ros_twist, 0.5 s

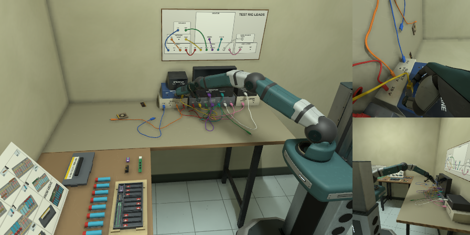R 523 -702 917, -15 -70 -70, 98 -20 -1, 4, tips 19 32 107, 18 58 109, 6 45 63. Base. Camera 738 765 1633, -10 -85 -51, -99 11 2

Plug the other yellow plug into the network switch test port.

twist: {linear: {x: -0.009, y: -0.006, z: 0.004}, angular: {x: -0.42, y: 0.10, z: 0.18}}
gripper: {position: 0.000}
thumb: {thumb_x: -0.002, thumb_y: -0.012, thumb_z: 0.008}
index: {index_x: -0.003, index_y: 0.011, index_z: 0.008}
middle: {middle_x: 0.000, middle_y: 0.000, middle_z: 0.000}
cmd_vel: {linear: {x: 0.000, y: 0.000}, angular: {z: 0.000}}
